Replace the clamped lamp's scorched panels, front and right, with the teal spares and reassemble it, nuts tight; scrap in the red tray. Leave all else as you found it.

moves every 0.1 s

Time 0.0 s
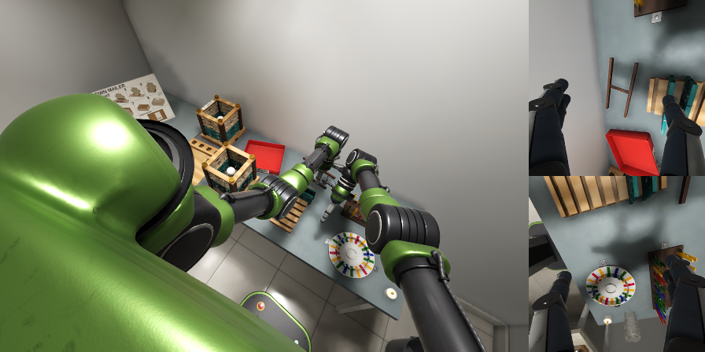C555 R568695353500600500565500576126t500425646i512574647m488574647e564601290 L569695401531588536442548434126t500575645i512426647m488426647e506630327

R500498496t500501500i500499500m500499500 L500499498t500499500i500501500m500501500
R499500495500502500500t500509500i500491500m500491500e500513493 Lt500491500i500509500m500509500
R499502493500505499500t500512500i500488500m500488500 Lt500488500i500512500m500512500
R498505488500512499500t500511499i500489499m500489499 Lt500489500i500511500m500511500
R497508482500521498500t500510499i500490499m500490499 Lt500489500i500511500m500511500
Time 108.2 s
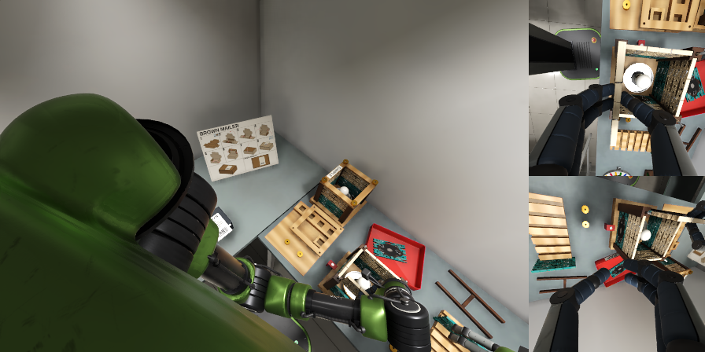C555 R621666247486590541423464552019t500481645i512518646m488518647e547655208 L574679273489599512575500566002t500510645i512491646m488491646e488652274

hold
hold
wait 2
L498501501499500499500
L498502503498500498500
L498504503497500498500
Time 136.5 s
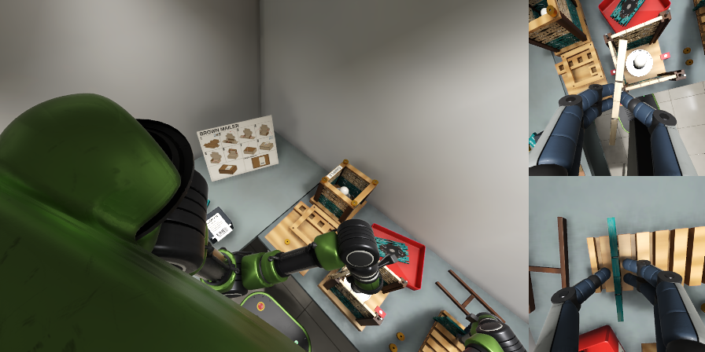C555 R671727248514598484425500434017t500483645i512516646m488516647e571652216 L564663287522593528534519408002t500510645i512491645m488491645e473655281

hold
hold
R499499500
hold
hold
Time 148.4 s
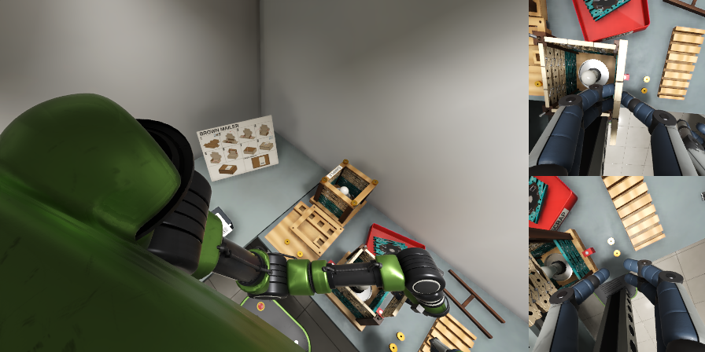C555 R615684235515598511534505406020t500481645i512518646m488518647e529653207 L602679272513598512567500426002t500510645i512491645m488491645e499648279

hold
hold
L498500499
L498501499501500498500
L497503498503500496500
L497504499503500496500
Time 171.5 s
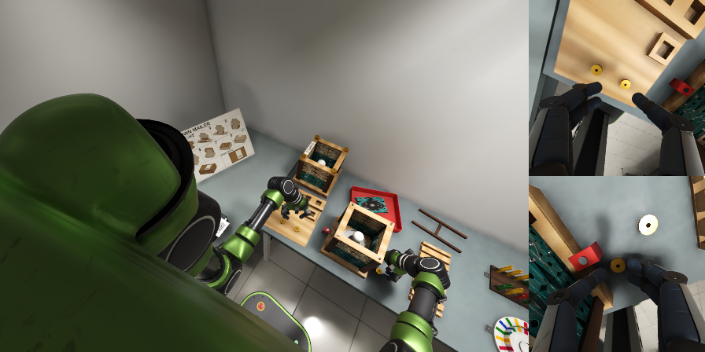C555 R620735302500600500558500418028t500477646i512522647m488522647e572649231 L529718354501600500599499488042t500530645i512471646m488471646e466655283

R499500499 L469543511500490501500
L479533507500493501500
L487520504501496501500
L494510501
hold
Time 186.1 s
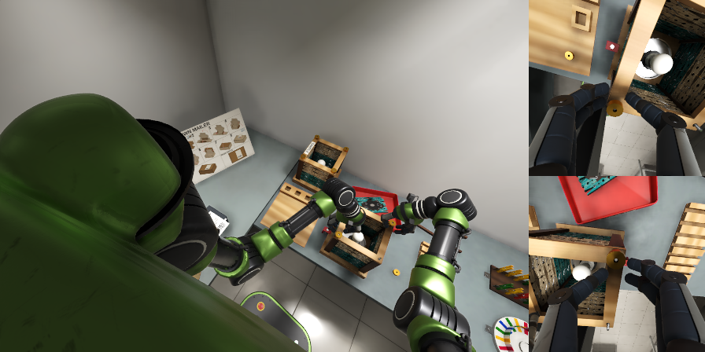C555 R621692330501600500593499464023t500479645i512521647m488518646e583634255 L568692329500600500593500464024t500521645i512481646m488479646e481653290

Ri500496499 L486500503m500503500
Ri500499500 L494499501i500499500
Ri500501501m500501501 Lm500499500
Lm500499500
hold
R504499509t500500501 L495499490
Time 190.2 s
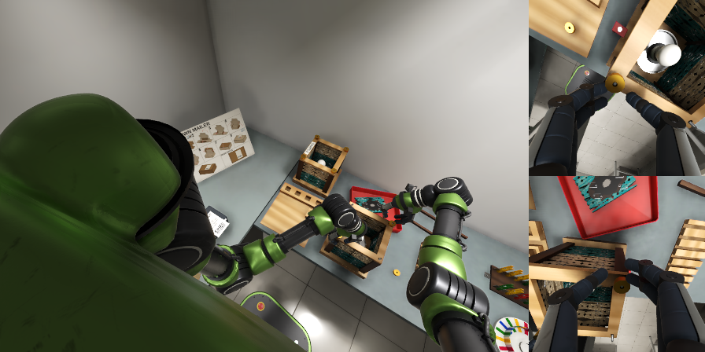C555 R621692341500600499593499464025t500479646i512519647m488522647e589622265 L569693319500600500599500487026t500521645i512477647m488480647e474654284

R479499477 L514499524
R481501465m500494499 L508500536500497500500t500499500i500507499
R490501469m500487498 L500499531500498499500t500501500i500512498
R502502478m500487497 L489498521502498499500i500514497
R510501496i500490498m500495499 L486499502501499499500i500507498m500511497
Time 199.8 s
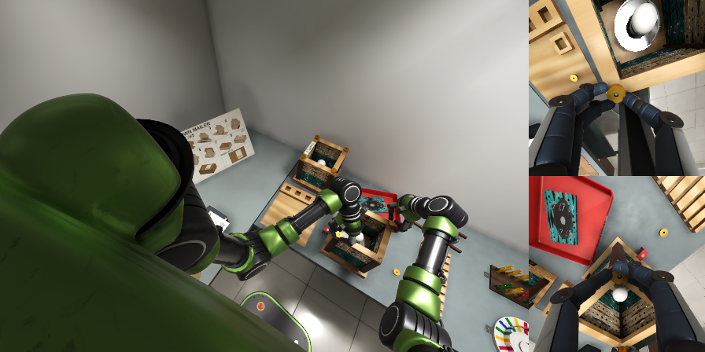C555 R623693337501600500524500403009t500486643i512503641m488520647e577640249 L567693323499600501552501414014t500516644i512479647m488492644e486652293

R499500500500496500500t500526486i500499500 L499500500500497500500
hold
hold
Lm500505498
Ri500500501m500466483
Rt500513494m500482493 Lt500485494i500515495m500501500
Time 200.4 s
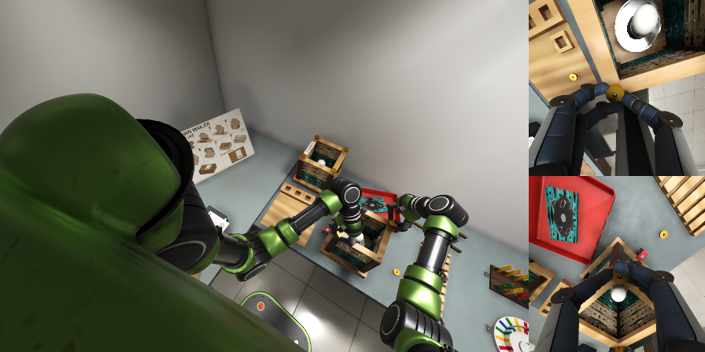C555 R622693337501600500530500404008t500486643i512503641m488520647e577640249 L567693323499600501555502416006t500514643i512481647m488502639e485652293

R499499499t500499500i500500499m500499500 L498499501t500499500i500501500m500499500
R499495499t500498500i500502500m500501500 L498496501t500501500i500499500m500498500
R499490499t500498500i500504500m500502500 L499490501t500502500i500497500m500496501
R500482499t500497500i500505501m500503500 L498483500500499500500t500502499i500496500m500495501
R503476499501501500500t500491501i500515503m500507500 L496476499500499499500t500508500i500493500m500483504
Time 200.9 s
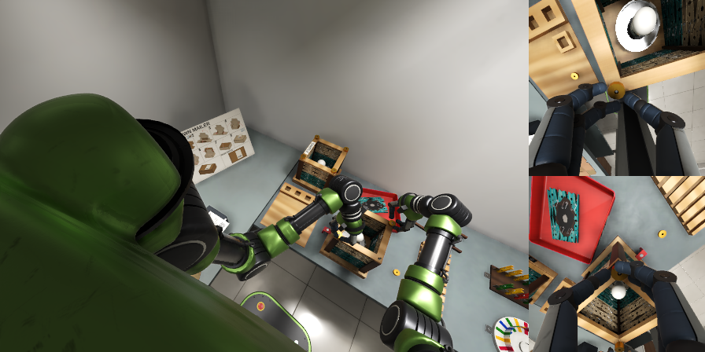C555 R622689336501600500529500404016t500482643i512507642m488524647e577640249 L567689323499600501555501416014t500518644i512477647m488498640e486652293

R512479496501503500500t500489502i500519504m500507499 L487479498499497499500t500512501i500493500m500476506
R525489492502505500500t500491502i500518504m500505499 L474488496498495499500t500509501m500478505
R534506484501506500500t500494501i500512502m500502499 L463505499498492499500t500505501m500486503
R537522474501506500500t500497501i500507501 L456523506498489499500t500502501m500492502
R530537466501505501500 L457538515499487500500i500500499m500496501
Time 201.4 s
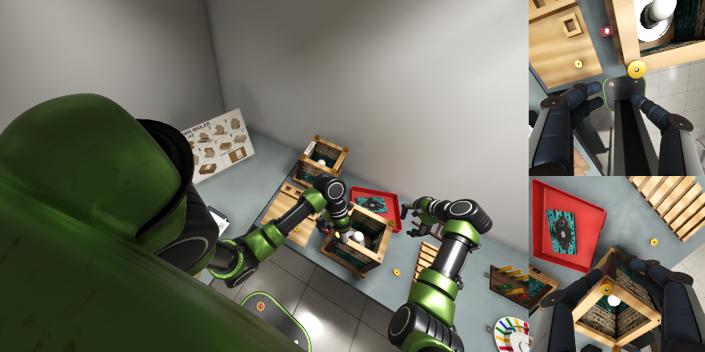C555 R632688332501600502523501403040t500471645i512527646m488529646e581639247 L557688323500600498561499421040t500529645i512471647m488474646e477654289

R520546460500504500500 L462547524500486500500t500501500
R511552458500504500500 L468551530500486500500m500499500
R504554456 L472553533501486500500m500499500
R501555457499502500500 L475554535501487500500
R498556458499502500500 L477555535501487500500
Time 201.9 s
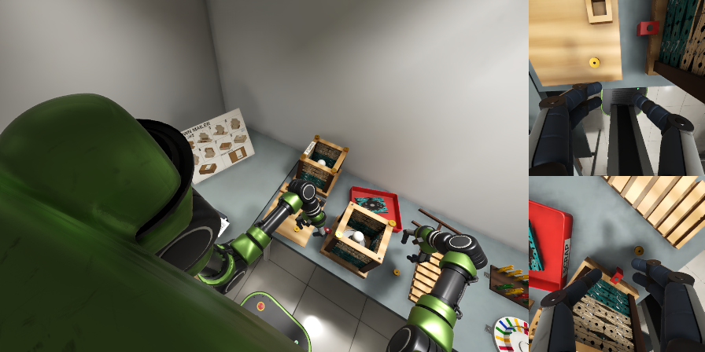C555 R638709316500600502518502402041t500470646i512528646m488529646e579644238 L543709335501600498576498435042t500530645i512471646m488472646e470655285

R498555461499502500500 L480554533501487500500
R497554464499502500500 L483552529502488501500
R497546471 L486544523502490501500
R498535480 L490533516501493500500
R498522488 L494520509501496500500
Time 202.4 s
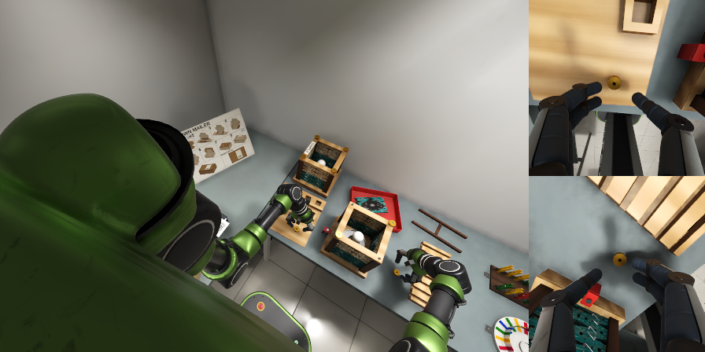C555 R638731302500600500516500401041t500470646i512528646m488529646e577647232 L536730347500600499586499448042t500530645i512471646m488471646e471654289

L497510504
hold
hold
hold
R500504500t500504500i500497500m500496500 L500504499t500496500i500504500m500504500
R501510500t500505500i500496500 L500509498m500505500
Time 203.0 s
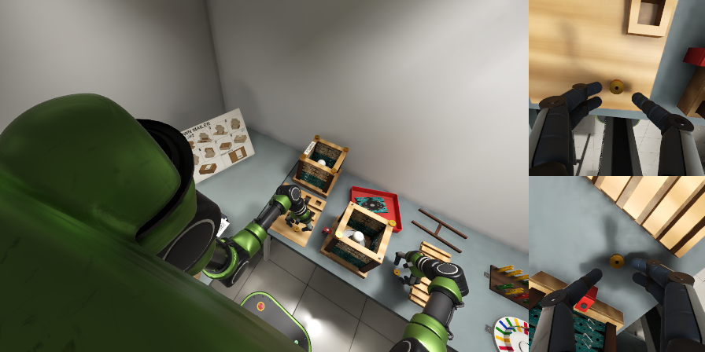C555 R637733301500600500516500401041t500471646i512528646m488529646e578647232 L536732348500600499586500449042t500530645i512471646m488471646e472654290

R501515501t500505500m500495500 L500515498501500500500t500495500i500504500
R501518501t500501500i500500501m500499500 L500518498t500499500i500500501m500501500
R500517501t500508498i500495499m500494499 L500517499t500491498i500506499m500506499
R500515499t500501500i500498500m500498500 L500515499t500498500i500503500m500502500
R500509499t500509497i500493498m500493498 Lt500490497i500508498m500508498
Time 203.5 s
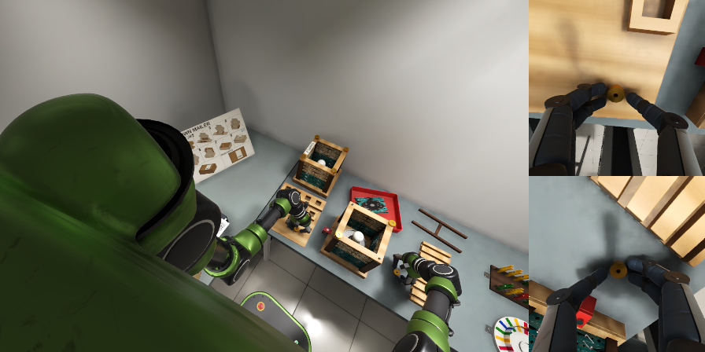C555 R638741301500600500516500401027t500479645i512523646m488522646e581644235 L536739348500600500586500449026t500521644i512478646m488478646e473654291

Rt500497501i500500501m500500501 Lt500502501i500500501m500499500
Rt500497501m500501501 Lt500503501m500498501
L499500500i500497501
hold
hold
Rt500505500i500495500m500495500 Lt500496500i500505500m500505500
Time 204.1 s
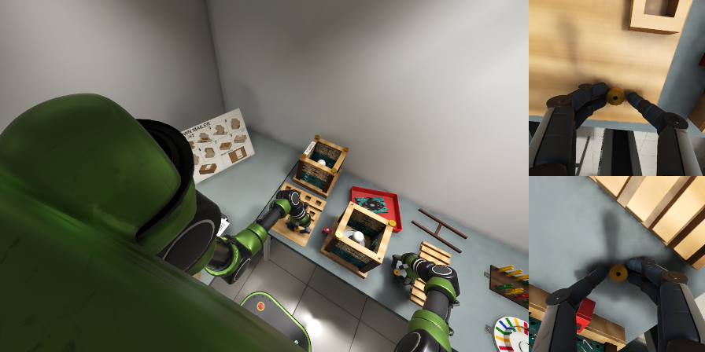C555 R638742301500600500516500401028t500477645i512522647m488522647e582644236 L536740348500600500586500449028t500523645i512478647m488478647e473654292

hold
Rt500505500i500495500m500495500 Lt500496500i500505500m500505500
Rt500505500i500495500m500495500 Lt500496500i500505500m500505500
Rt500505500i500495500m500495500 Lt500496500i500506500m500505500
Rt500501500i500499500m500499500 Lt500501500m500505500
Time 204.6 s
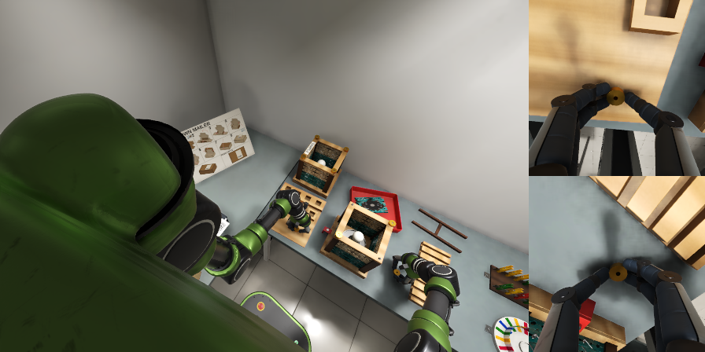C555 R638742301500600500516500401017t500482646i512517647m488516647e582644236 L536740348500600500586500449018t500518646i512482647m488484647e473654291

R499500499t500507497i500494498m500495498 Lt500497499i500504499m500503499
Rt500515493i500489495m500489495 Lt500489496i500509497m500508497
Rt500519491i500485494m500485494 Lt500481492i500513494m500512494
Lt500481492i500514494m500514494
R499496500i500485494 L500496499i500515494m500516493
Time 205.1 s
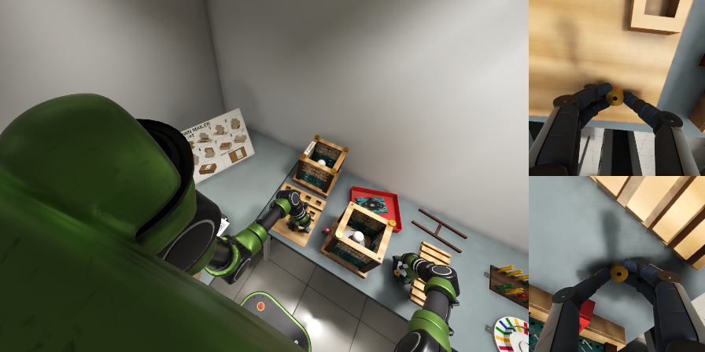C555 R638742301500600500516500401014t500485644i512516646m488515646e582644235 L536740348500600500586500449014t500516644i512485646m488485646e473654291

R499489500 L500490499
R498478500500499500500m500485494 L501480499
R496466499500498500500 L503469500
R491454498500494500500 L509458502
R485444498500489500500 L518450505500501500500
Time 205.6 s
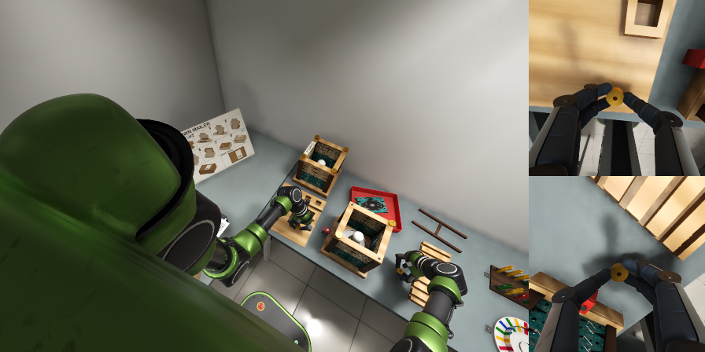C555 R637732301500600500518500402014t500485644i512516646m488515646e577647232 L537732348500600500586500449014t500516644i512485646m488485646e472654290

R479438497500484501500 L527446508500502500500
R474436497500481501500 L534444510499502499500
R471436498501479501500 L539445510499502499500
R468436498501479501500 L541446510499502499500
R465437499500478501500 L542447510500503500500
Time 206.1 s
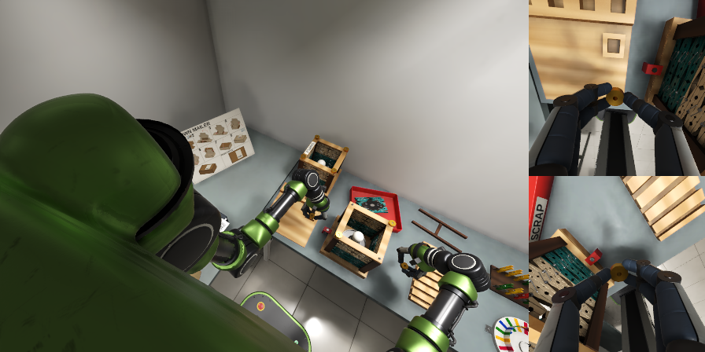C555 R627706301500600502543502410014t500485644i512516646m488515646e570650226 L551709352501600500585499447014t500516644i512485646m488485646e479652296

R460440500500477500500 L543448510
R454446503500475500500 L546451509500503500500
R448456505499474500500 L549454508
R448471507499475500500 L553460506500502500500
R454486507499478500500 L556467503500502500500
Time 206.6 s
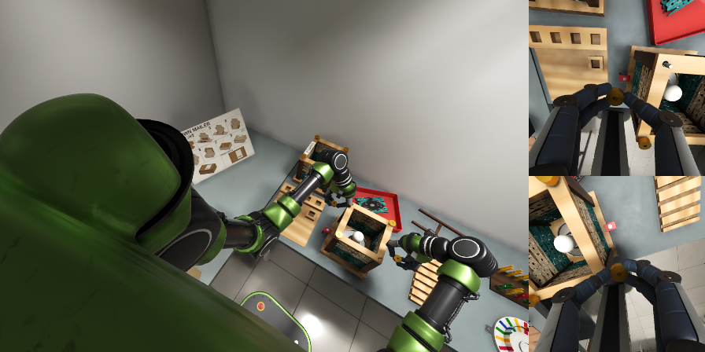C555 R611687301500600501568501427014t500485644i512516646m488515646e565652226 L569691356501600500583499444014t500516644i512485646m488485646e494646307

R467498506499484500500 L553478501500503500500
R480506503499490501500 L545491499
R491508501 L532501499
R496507499 L517506499
R498505499 L506507499
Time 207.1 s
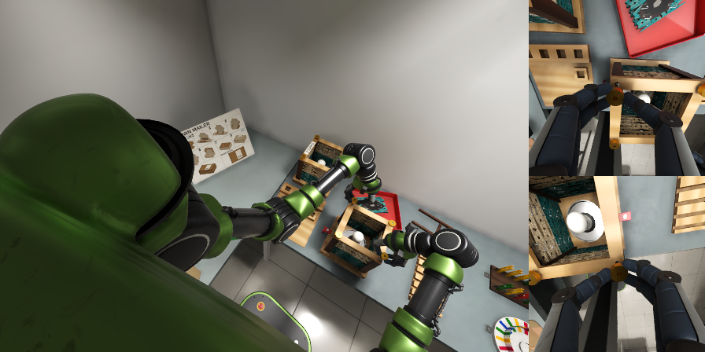C555 R600687303500600500581500441014t500485644i512516646m488515646e562652226 L588686356500600499581500441014t500516644i512485646m488485646e506638313

L500505499
R499502500t500516494i500484494 L499503500
R499502500 L499502500
L499502500501500500500
hold
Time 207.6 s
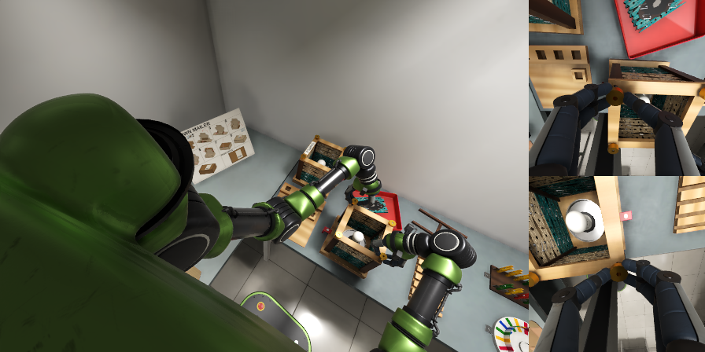C555 R600688303500600500581500441014t500485645i512515646m488515646e562652226 L589688357500600500581500441014t500516644i512485646m488485646e507638313

L499501499
hold
hold
R499499499
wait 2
R499500499
R499501498 L500501499
R499502498 L500502499
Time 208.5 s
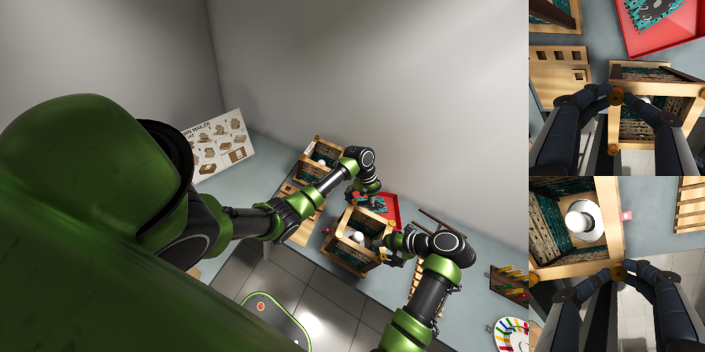C555 R600689303500600500581500441014t500484645i512515646m488515646e562652226 L589688357500600500581500441014t500516644i512485646m488485646e507638313

R499503498 L500503499
R499504499 L499504499
R499505499 L499504499
R499505499 L499505499
R499505499 L499506499
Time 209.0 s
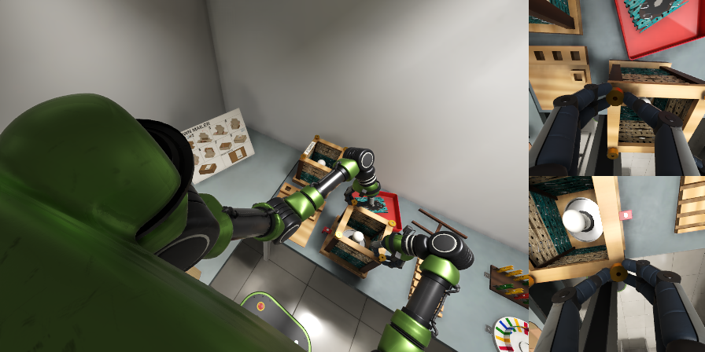C555 R600691303500600500581500441014t500484645i512515646m488515646e562652226 L589690357500600500581500441014t500516644i512485646m488485646e507638313

R499504500 L499505499
R500503500 L499503499
hold
hold
R499499499
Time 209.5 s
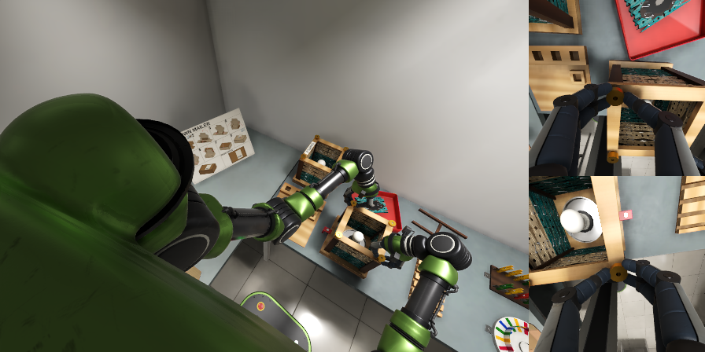C555 R600692303500600500581500441014t500484645i512515646m488515646e562652225 L589692357500600500581500441014t500516644i512485646m488485646e507638313

hold
R501499500t500513495i500488496m500489496 L497499499t500487495i500511496m500512495
R511498503t500504499i500496499m500496499 L488498496t500496499i500504499m500504499
R519498508t500499500i500501500m500501500 L479498491t500501500i500499500m500499500
R512498517t500499499i500503500m500502500 L486498483t500501499i500498500m500497500
R497498520t500500499i500506501m500503500 L501499479t500500499i500497500m500495501
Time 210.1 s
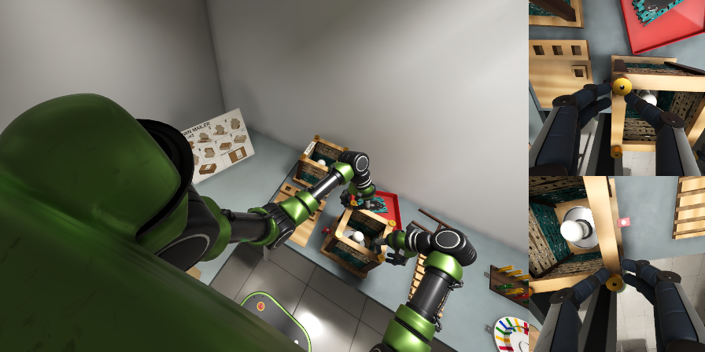C555 R604692306499600500580500441017t500481645i512516646m488516646e565651229 L585691353500600500581500441017t500519645i512484647m488485646e503641310

R481499509500500499500 L517499491m500495500
R475499492i500503500m500502500 L523500507i500497500
R473500477 L524499522m500498500
R477501469m500489497 L520498528i500510497
R494500471m500485496 L504498527i500512497
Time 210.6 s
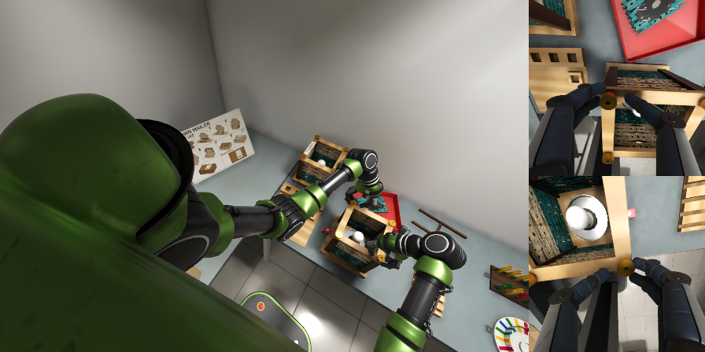C555 R597691303501600500581499441030t500480645i512529648m488524648e560653224 L592692357499600500581501442028t500519645i512477647m488471648e509636314

R511501478i500489498 L486498519i500505499m500510498
R526499500i500489498m500499500 L471499498i500501500m500510498
R529499521t500499500i500496499m500502501 L468499477i500499500m500504499
R515499533i500499500 L483500465t500501501i500498501m500501500
R499499532t500506499i500501500m500502501 L499502467t500493499m500499500
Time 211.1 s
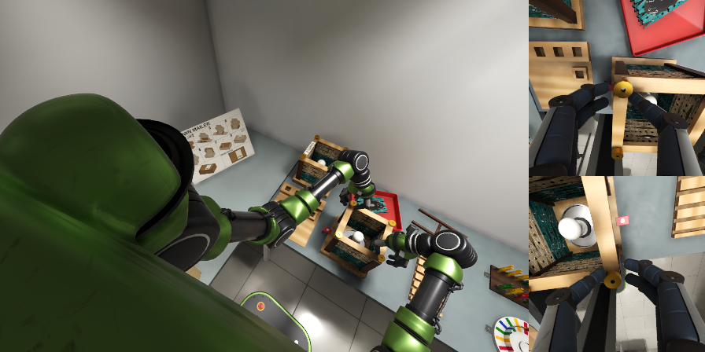C555 R604692304500600500581500441026t500475646i512518646m488518646e564651228 L585691355501600500581500442026t500525646i512481646m488482646e503640311

R482500513t500506499 L516500486t500494499
R475499493t500502500 L523499506t500499500
R474500477t500499500i500501500 L524499521i500503499
R477501469t500499500m500489498 L521499528i500510498
R494500471m500486497 L504498527500501499500i500512497
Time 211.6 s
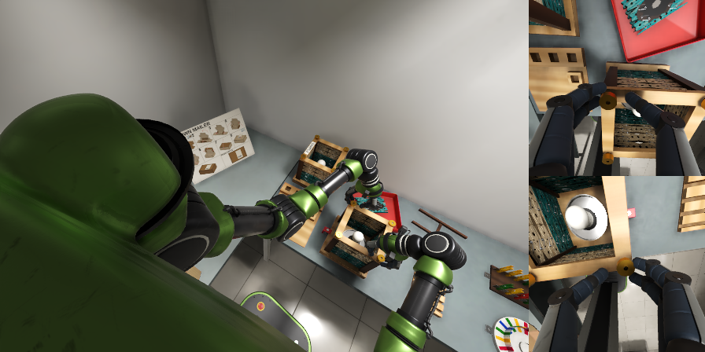C555 R597691303501600500581499441031t500479645i512529648m488524648e560653224 L592692357499600500581501442029t500520646i512477647m488471648e509636314

R511501478i500489498m500492498 L486498520i500505499m500510499
R527500501i500489498m500499500 L471499498i500501500m500510498
R529500522i500496499m500502500 L468499477i500498500m500504499
R514499533i500499500 L483500465m500500499
R498498531i500501500 L499502466i500499500m500499500
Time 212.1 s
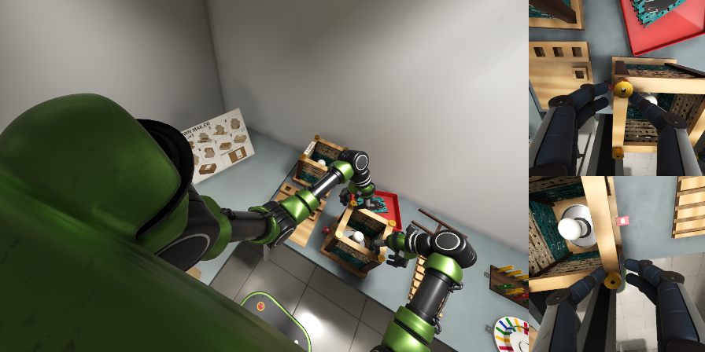C555 R604692306500600500581500441025t500477646i512518646m488519646e564651228 L585692354500600500581500441025t500523646i512480646m488481646e503640311

R482499513t500505499 L516500485t500494498
R475499493t500501499 L523499506t500498499
R474500477t500501500 L525498522
R477501469t500499500i500501500m500489498 L521498529t500501500i500509498
R494500471i500499500m500486498 L504498527i500512498
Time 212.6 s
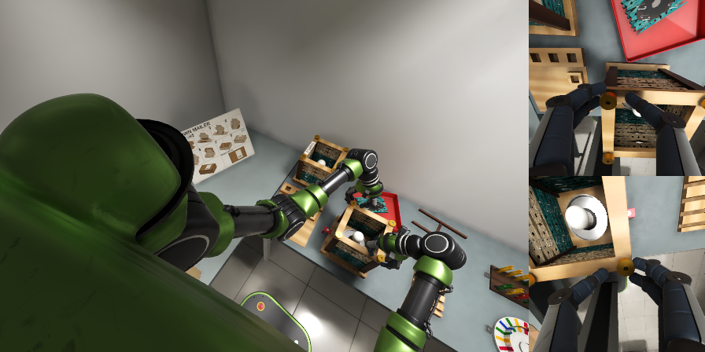C555 R596692302501600500581499441030t500479645i512530648m488522647e560653224 L593692358499600500581500441028t500521645i512479647m488471648e510635314

R511501478i500489498 L486498520i500505499m500510498
R526499500i500489498m500499500 L471499498i500501500m500510498
R529499522i500496499m500502500 L468499477i500499500m500503499
R515499533i500499500 L483500465
R499499532t500507499i500501500 L500502466t500493499i500499500m500499500
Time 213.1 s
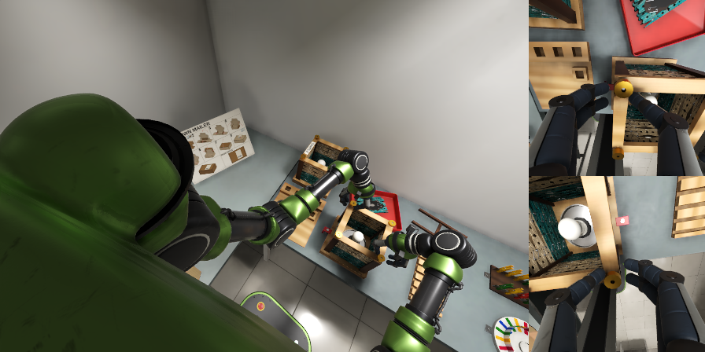C555 R604692306500600500581500441025t500476646i512518646m488519646e564651228 L585692354500600500581500441025t500523646i512481646m488481646e503640311

R482500513 L517500485t500494499
R475499493t500502500i500501500 L523499506t500498500m500499501
R474500477 L524499522
R477501469t500499500m500490498 L521499529t500501500i500510498
R494500471m500486497 L504498527i500512498
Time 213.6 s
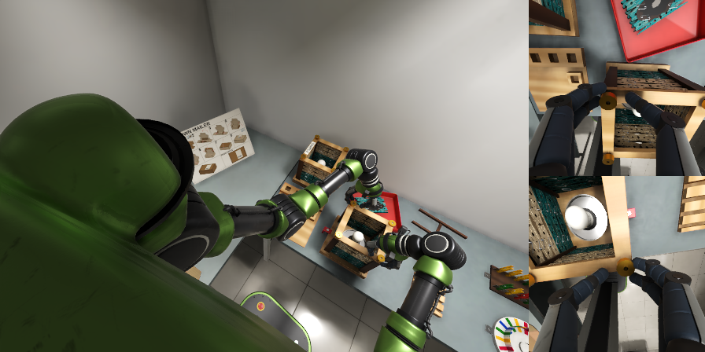C555 R596692302501600500581499441029t500479645i512529648m488522647e560653224 L593692358499600500581500441028t500521645i512479646m488471649e510635314

R511501478i500490498 L486498519i500505499m500510498
R526499500i500489498m500499500 L470499497i500501500m500510497
R529499522i500496499 L468499477i500498500m500503499
R514499533i500499500 L483500465
R499499532t500507499i500501501 L500501467t500493499
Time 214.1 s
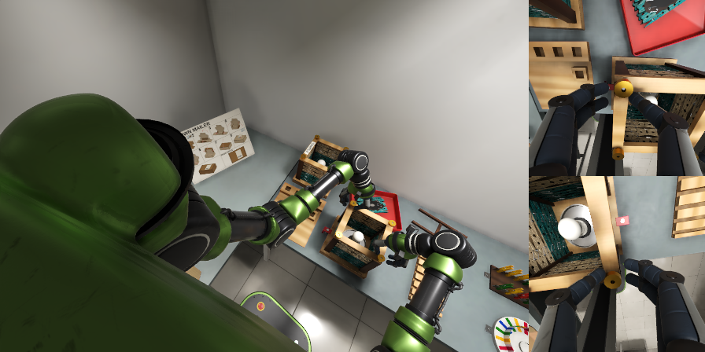C555 R604692306500600500581500441025t500477646i512518646m488519646e564651228 L585692354500600500581500441026t500523646i512480646m488481646e504640311

R482500513 L517500486t500494499m500499500
R475499493t500502500i500501500m500501500 L524499506t500498500
R474500477 L524499521i500503500
R477501469t500499500m500490498 L520499528t500501500i500510499
R494500471m500486498 L504498527i500512498m500502500
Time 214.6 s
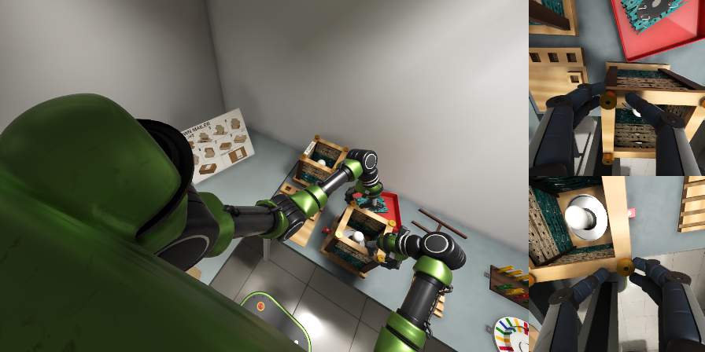C555 R596692302501600500581499441030t500479646i512529648m488522647e560653224 L593692358499600500581500441029t500521646i512478647m488471648e510635314

R511501478i500490498 L487498520i500506499m500510499
R526499500i500489498m500499500 L471499498i500501500m500510498
R529499522i500496499 L468499477i500499500m500504499
R515499533i500499500 L483500465i500498500m500501500
R498499532t500506498i500501500 L500501467t500494499m500499500
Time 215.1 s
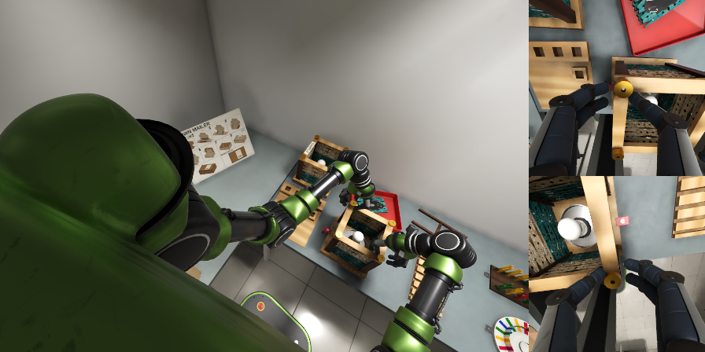C555 R604692306500600500581500441025t500477646i512519646m488519647e564651228 L585692354500600500581500441025t500523646i512481646m488481646e503640311

R482499513t500505499m500501500 L517500486t500494499
R475499493t500502500 L523499506t500498500m500499500
R474500477 L524499521
R477501469m500489498 L520499528t500501500i500510498
R494500471m500486497 L504498527i500512498
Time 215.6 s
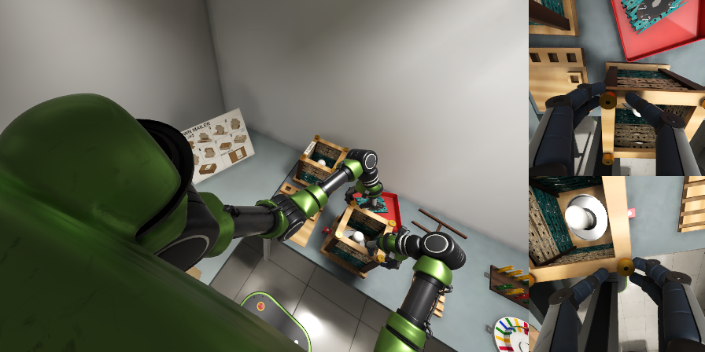C555 R596692302501600500581499441029t500480646i512530648m488522647e560653224 L593692358499600500581501441029t500521646i512478647m488471648e510635314

R509501475i500489498m500492498 L488498523t500495498i500504498m500511497
R515500485i500489498m500499500 L482499514t500488496i500504498m500514496
Ri500496499 Lt500501501i500499501m500502500
Rt500499500i500499500m500502501
R501499498i500501500 Lt500507502i500498501
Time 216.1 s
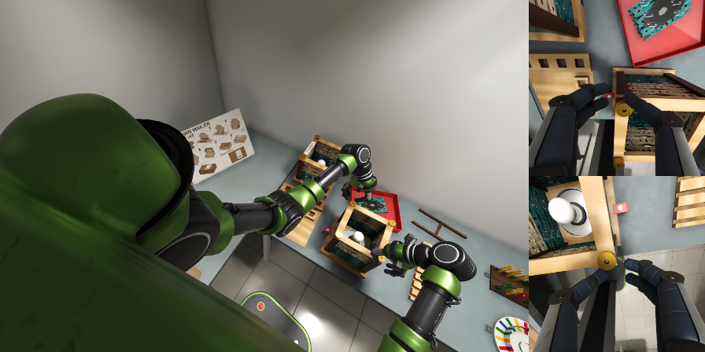C555 R600692297500600500581500441023t500479646i512518646m488519647e559653221 L589692363500600500581500441021t500519646i512481647m488481646e509635317

Rm500501500
hold
Ri500501500
R501499502t500501500 L497499496
R510499515 L487499483
R518499529 L480499469
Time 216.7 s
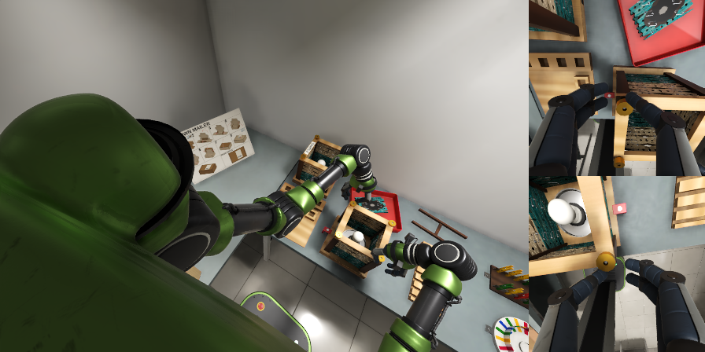C555 R600692297500600500581500441024t500478646i512520646m488520647e560653222 L589692362500600500581500441024t500521646i512480646m488480647e507636316

R512499537 L487501461499499500500
R498499533t500508498 L501501466500498501500t500492498
R481499514t500507498 L517499486500497500500t500494498
R475499493t500502499 L523499506500496500500t500498500
R474500477t500499500 L523499522500496500500
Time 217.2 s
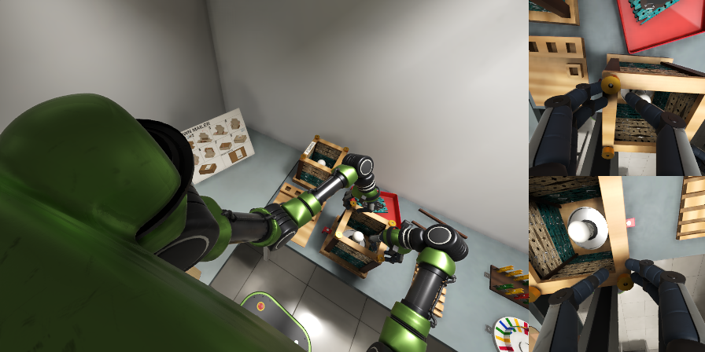C555 R600692307501600500581499441027t500480645i512520646m488529648e563651228 L589692352500600500583500444027t500520645i512472648m488480647e505640310

R477501469m500489497 L519499530500496499500t500501500i500509498
R494500471m500486497 L502498528500497499500i500512498
R511501478i500489498m500493498 L485498520500497499500i500506499m500510498
R527500501i500489498m500499500 L472499496500497499500i500501500m500510498
R530499522i500496499m500502500 L470500474500496500500m500504499
